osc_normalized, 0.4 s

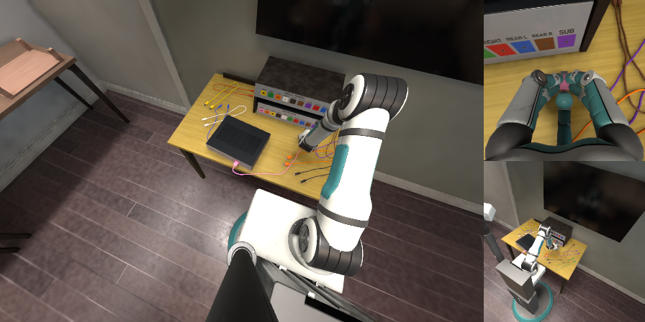R 663 38 804, 71 -12 -69, -65 -49 -58, 19, tips 0 -16 147, 16 -5 146, 11 11 145, 12 -17 93, -14 -7 145. Base. Camera 0 210 1637, 39 16 -91, 37 -93 0

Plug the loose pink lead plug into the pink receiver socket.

[-0.138, 0.128, 0.446, 0.014, 0.023, 0.015, 0.94, 0.000, 0.000, 0.000, 0.000, 0.000, 0.000, 0.000, 0.000, 0.000, 0.000, 0.000, 0.000, 0.000, 0.000, 0.000, 0.000, 0.000, 0.000]
